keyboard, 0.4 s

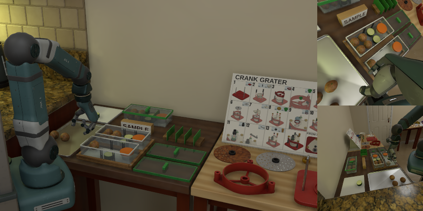R -319 692 1475, -58 80 16, 79 60 -14, 26, tips 15 19 124, 15 75 125, 7 44 74. Base. Camera 797, 0 38 93, 100 1 0

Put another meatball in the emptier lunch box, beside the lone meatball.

> a37 w12 i1 q31 l2
